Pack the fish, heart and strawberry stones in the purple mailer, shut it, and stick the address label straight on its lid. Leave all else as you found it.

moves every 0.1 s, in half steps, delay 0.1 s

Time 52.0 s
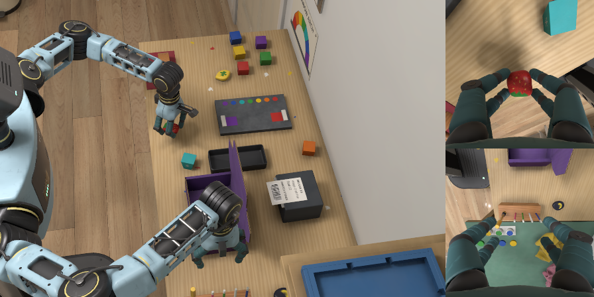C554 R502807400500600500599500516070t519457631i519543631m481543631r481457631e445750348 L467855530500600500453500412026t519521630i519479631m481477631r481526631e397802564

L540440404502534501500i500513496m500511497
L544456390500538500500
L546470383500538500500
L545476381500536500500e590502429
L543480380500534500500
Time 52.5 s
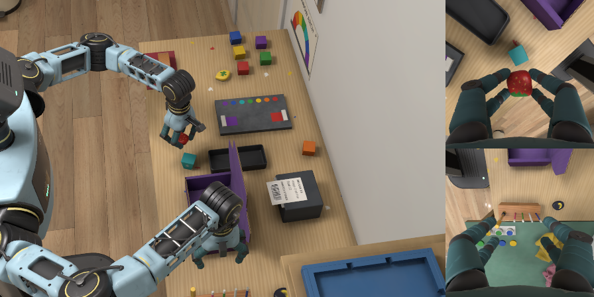C554 R502807400500600500599500516070t519457631i519543631m481543631r481457631e445750348 L476844508500600500431500427025t519520630i519479631m481477631r481526631e414803555

L545484381498534499500
L546488380498532499500
L548490381499532497500
L548494381499532497500
L546496383499534497500
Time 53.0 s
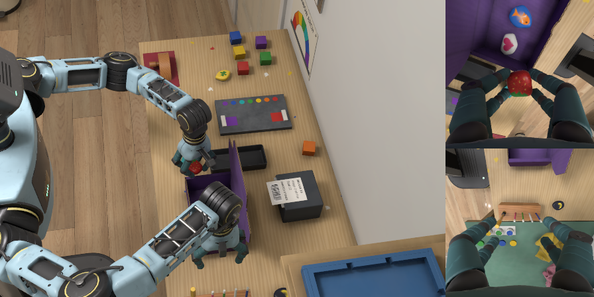C554 R502807400500600500599500516070t519457631i519543631m481543631r481457631e445750348 L487841481499600501415500448025t519520630i519479631m481477631r481526631e432802535

L548502384498534499500
L550504385498534499500
L552508389498534499500
L550514396498534496500
L537522424498526496500
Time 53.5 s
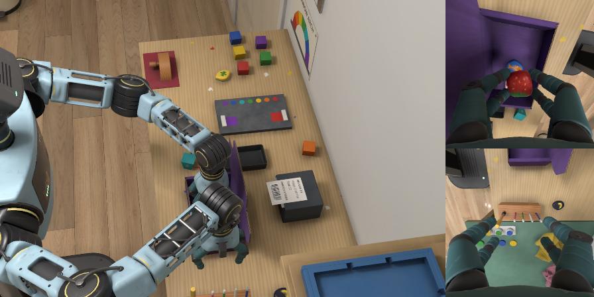C554 R502807400500600500599500516070t519457631i519543631m481543631r481457631e445750348 L498842455498600501404499472025t519520630i519479631m481477631r481526631e442797509

L523528453498518496500
L512522481
hold
hold
hold
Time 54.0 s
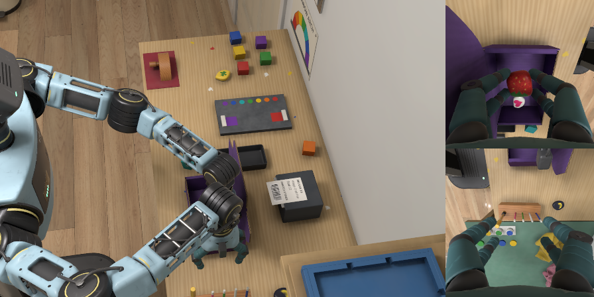C554 R502807400500600500599500516070t519457631i519543631m481543631r481457631e445750348 L503846446500600500402500482025t519520630i519479631m481477631r481526631e442794493

hold
hold
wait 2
L495498504
hold
hold
